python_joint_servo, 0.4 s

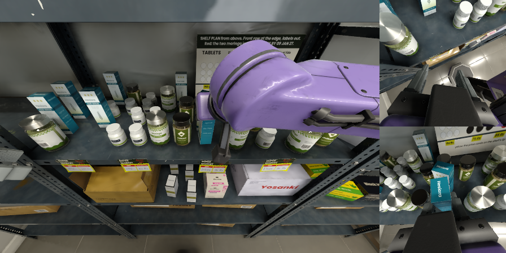R joints 149 37 83 120 -54 -97 108, 426 -53 1358, 76 8 -64, 10 -100 0, 40. L joints 141 106 97 124 -3 -145 55, 302 397 1300, 44 -30 -85, -57 -82 0, 69. Torso joints 825. Base. Head 0 40. Camera 135 0 1551, 77 0 -64, 0 -100 0
right.servo_j([2.604, 0.642, 1.450, 2.095, -0.945, -1.691, 1.890])
right.gripper.move(0.040)
left.servo_j([2.466, 1.855, 1.687, 2.159, -0.051, -2.526, 0.954])
left.gripper.move(0.069)
torso.move(0.825)
base.move(0.000, 0.000, 0.000)
head.move(0.000, 0.698)

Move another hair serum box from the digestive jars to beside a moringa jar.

right.servo_j([2.646, 0.753, 1.519, 2.089, -0.888, -1.747, 1.848])
right.gripper.move(0.037)
left.servo_j([2.466, 1.857, 1.685, 2.163, -0.053, -2.523, 0.952])
torso.move(0.826)
